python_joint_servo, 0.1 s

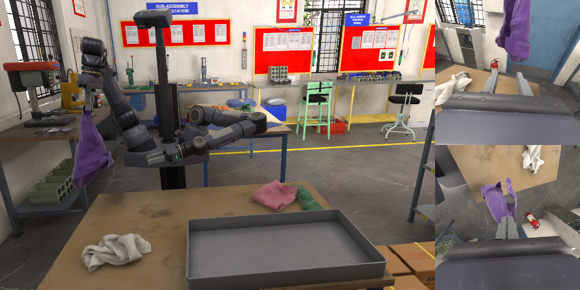R joints -16 15 3 73 148 -94 115, 472 -239 472, 13 -17 -98, 98 -14 16, 2. L joints 49 75 63 119 24 7 -122, 437 -37 231, 24 -96 -14, -97 -24 0, 40. Torso joints 580. Base. Camera 1581 164 665, -95 7 -32, 9 100 -3
right.servo_j([-0.278, 0.262, 0.051, 1.274, 2.587, -1.635, 2.006])
right.gripper.move(0.002)
left.servo_j([0.852, 1.306, 1.098, 2.082, 0.417, 0.127, -2.131])
left.gripper.move(0.040)
torso.move(0.580)
base.move(0.000, 0.000, 0.000)

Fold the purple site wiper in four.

right.servo_j([-0.281, 0.260, 0.043, 1.277, 2.587, -1.623, 2.075])
right.gripper.move(0.000)
left.servo_j([0.858, 1.333, 1.113, 2.099, 0.410, 0.082, -2.143])
